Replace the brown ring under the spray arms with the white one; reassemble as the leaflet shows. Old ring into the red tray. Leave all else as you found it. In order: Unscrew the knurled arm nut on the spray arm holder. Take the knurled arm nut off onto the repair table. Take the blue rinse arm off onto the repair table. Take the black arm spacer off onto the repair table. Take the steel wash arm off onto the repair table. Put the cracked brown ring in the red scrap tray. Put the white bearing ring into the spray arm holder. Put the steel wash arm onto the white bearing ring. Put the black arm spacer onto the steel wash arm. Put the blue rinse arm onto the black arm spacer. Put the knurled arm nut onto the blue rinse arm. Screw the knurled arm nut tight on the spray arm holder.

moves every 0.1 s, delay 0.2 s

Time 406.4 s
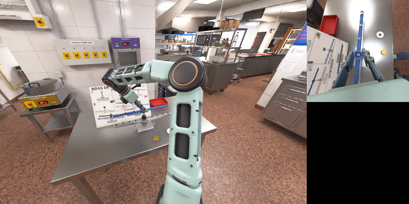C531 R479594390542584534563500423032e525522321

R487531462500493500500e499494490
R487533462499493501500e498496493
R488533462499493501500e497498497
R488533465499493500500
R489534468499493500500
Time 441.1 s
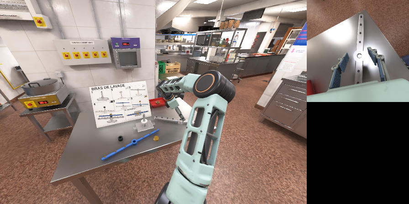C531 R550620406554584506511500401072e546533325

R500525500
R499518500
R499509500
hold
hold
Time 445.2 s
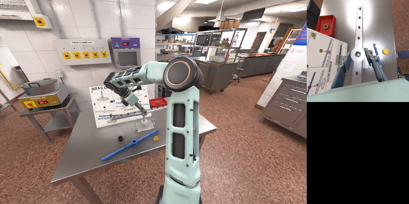C531 R480601392544584532559500419047e521522322

R500527499e501510513
R500522499
R499515499
R500507500
R500501500
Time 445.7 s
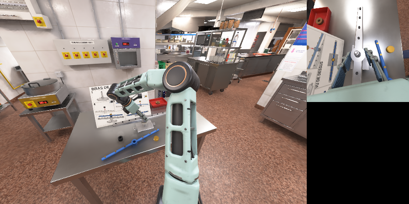C531 R480615392544584532559500419047e521527327

hold
hold
R500500500500500500518
hold
hold
hold
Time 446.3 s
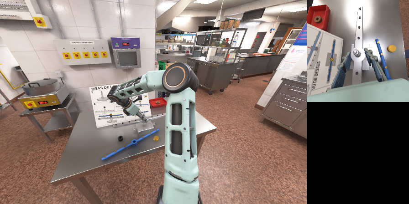C531 R480617392543584532559500419047e521527328

hold
hold
R499493499500499500500
R496481497500497500500
R491477492500492500500
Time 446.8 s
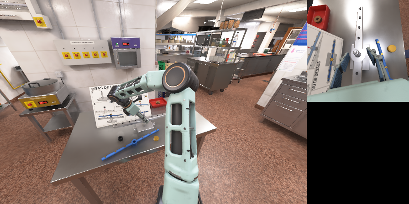C531 R480617392543584532559500419066e521527328

R485483486500486500500
R480491482499482500500e505489483
R478496482499481500500e506491486
R478498483499481501500e506491486
R478499482499481501500e506492486
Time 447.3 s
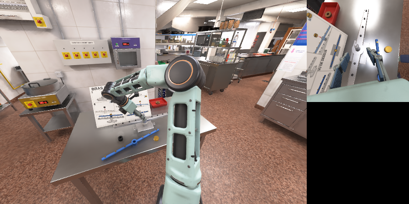C531 R474609386536584540574500433066e522521320

R479500481499481500500e506494487
R478500481499481500500e507495488
R478499482499481501500e508496491
R478499482499481501500e509497493
R479501482499481501500e509500497
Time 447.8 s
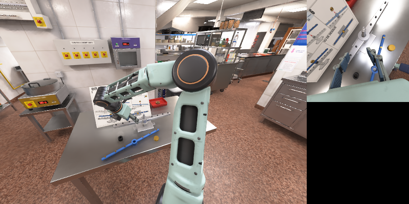C531 R463608377521585549592499461066e525517312

R478503482499481500500e509502500
R478509481499481500500e507504504
R479517482499482501500e504506509
R483523485499485501500
R489526491499491500500
